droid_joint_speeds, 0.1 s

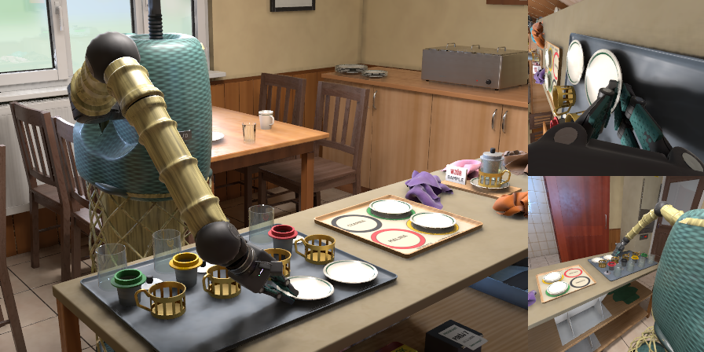R joints 113 13 12 73 36 -57 -35, 889 -119 33, -6 72 -69, 6 -68 -73, 7. Torso joints 619. Base. Camera 1912 -858 669, -79 54 -29, 56 83 -1

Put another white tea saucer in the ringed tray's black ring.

[-0.04, 0.17, 0.16, -0.03, 0.07, -0.16, -0.09, 1.00, -0.001, 0.000, 0.000, 0.00]
